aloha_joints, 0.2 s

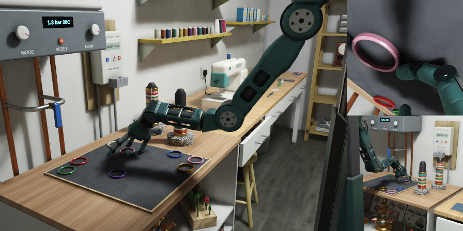R joints 6 25 70 -36 -57 -97, 645 -96 14, 44 7 -90, -33 94 -9, 95, tips 0 -81 152, -2 -1 144, -73 42 153. Torso joints 683. Base. Camera 224 960 523, 21 -93 -30, -98 -22 0
[0.101, 0.444, 1.216, -0.630, -0.993, -1.700, 0.64, 0.000, -0.081, 0.152, -0.002, -0.001, 0.144, -0.073, 0.042, 0.153, 0.683, 0.000, 0.000, 0.000]

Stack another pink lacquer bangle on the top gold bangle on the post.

[0.102, 0.445, 1.214, -0.630, -0.992, -1.699, 0.59, 0.000, -0.069, 0.152, -0.002, 0.000, 0.144, -0.073, 0.042, 0.153, 0.683, 0.000, 0.000, 0.000]
